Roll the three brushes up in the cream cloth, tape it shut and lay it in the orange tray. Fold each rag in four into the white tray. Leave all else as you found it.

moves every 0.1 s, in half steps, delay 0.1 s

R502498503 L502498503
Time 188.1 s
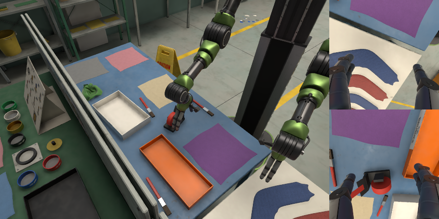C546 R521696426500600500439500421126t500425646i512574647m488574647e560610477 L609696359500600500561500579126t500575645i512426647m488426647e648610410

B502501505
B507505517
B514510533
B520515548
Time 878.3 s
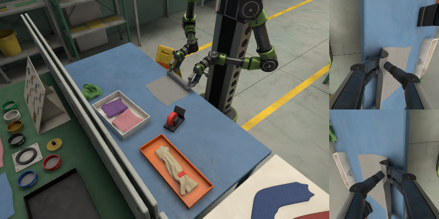C546 R508718564449578464563562546000t500494647i512504647m488508648e550684678 L539719521452579462438438452000t500506646i512494647m488493647e660684532

R461472472519500474500 L464472473520500476500
R464476473519500474500 L462476474520500476500
R462480474518500472500 L464480473521500473500
R462484474518500472500 L464484473521500473500
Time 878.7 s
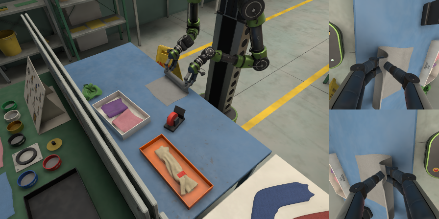C546 R502715560461588472571548551000t500494647i512504647m488508648e557690665 L534715518462588470431452446000t500506645i512495647m488493647e650690542

R464486473519500474500 L465484475521500473500t500482491
R465488475519500474500 L465488475519500474500
R465488475519500474500 L465488475519500474500
R463490476519500474500 L465492475519500474500
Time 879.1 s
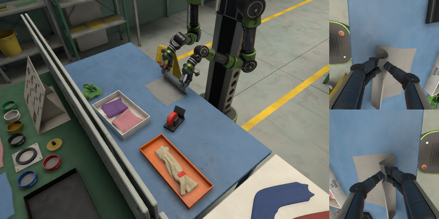C546 R496712555477596484578528556000t500494646i512504647m488508648e556695647 L527712513478596483425473440000t500506645i512495646m488493647e632695545

R463492476519502474500 L467494474521498473500
R463498476519502474500 L467498474522498474500
R465500475518502472500 L467500474522498474500
R464504473518500472500 L465502475520500476500
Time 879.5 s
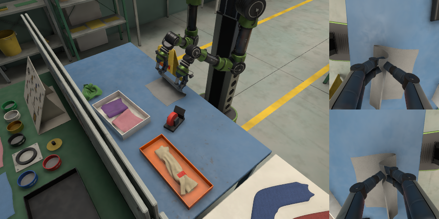C546 R491711551491599493581512557000t500494646i512503647m488508648e548696630 L522712509492599493422490438000t500506645i512495646m488493647e613696542

R462506474518500472500 L464506473519500474500
R461508475519500474500 L464508473519500474500
R462512474519502474500 L464512473519500474500
R462514474519502474500 L464514473520498476500
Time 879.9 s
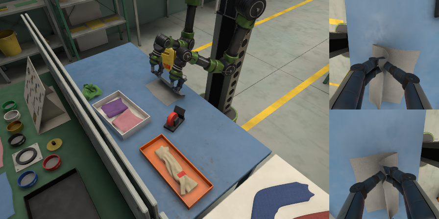C546 R484713546509599506581489557000t500494646i512503647m488508648e538695616 L515713504509599507423512438000t500506645i512495646m488493647e597694536

R462518474519502474500 L464518473520498476500
R461522472517500475500 L464524473518498477500
R461528472516500476500 L464528473517500478500
R462532474515502479500 L464532473516498480500
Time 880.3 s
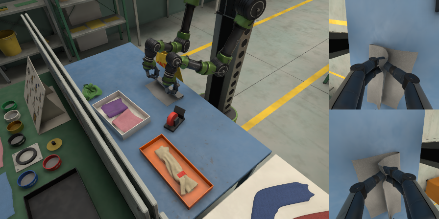C546 R478715542523596516579472555000t500494646i512503647m488508648e527690604 L510715501522596518426528440000t500506645i512495646m488493647e583690530

R463534476513502480500 L465534475516498480500
R467532478513502483500 L469534477514498484500
R472530482509502485500 L474530481510498486500
R480524487506502491500 L481524486508498490500
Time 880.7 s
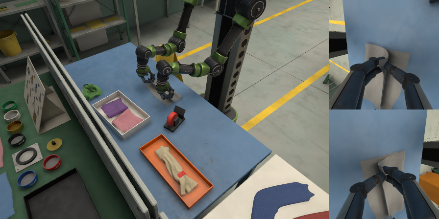C546 R471721537537589525574455550000t500494646i512503647m488508648e518684596 L503722496535589529431545443000t500506645i512495646m488493647e573684524

R486516492504500495500 L489516490
R493508497
R498504501500500500500 L499504498500500500500
R501502502
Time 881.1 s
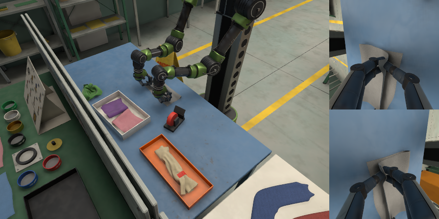C546 R468724535542586528571450549000t500494646i512503647m488508648e514681592 L500725494539586533434551445000t500506645i512495646m488493647e568681521

hold
hold
hold
R500500500t500520489i500485493 Li500513494
